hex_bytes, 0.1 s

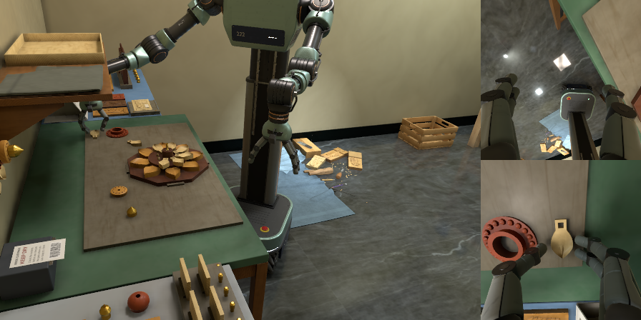R -598 676 1510, 1 100 0, -95 1 -33, 43, tips 0 -31 146, 12 29 147, -12 29 147. L 135 559 1046, 0 100 0, -94 0 33, 126, tips 0 75 145, 12 -74 147, -12 -74 147. Base. Camera 720, 2 47 88, 100 -5 0

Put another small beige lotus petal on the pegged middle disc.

8017FE835800800800A76800800800800800800800800800800800800800800800000800800800800800800800800800800800800
